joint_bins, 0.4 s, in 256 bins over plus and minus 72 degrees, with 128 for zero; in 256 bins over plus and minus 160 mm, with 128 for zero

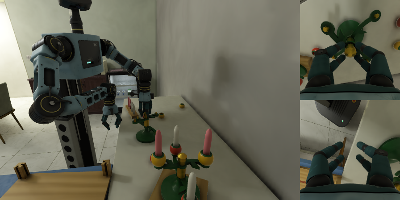R joints 23 43 -72 129 35 -93 41, 253 -113 96, -1 0 -100, 81 58 -1, 30, tips 19 -23 131, 19 23 131, -19 23 131, -19 -23 131. L joints 54 3 -72 78 -128 95 155, 442 -50 161, 0 -1 -100, 3 100 -1, 22, tips 19 19 131, 19 -19 131, -19 -19 131, -19 19 131. Torso joints 834. Base. Camera 635 -799 532, -20 91 -35, 98 21 -2

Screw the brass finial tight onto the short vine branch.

128 128 128 128 128 128 128 68 128 128 128 128 128 128 128 128 128 128 128 128 128 128 128 128 128 128 128 25 128 124 128 128 133 128 128 131 128 128 124 128 128 128 128 128
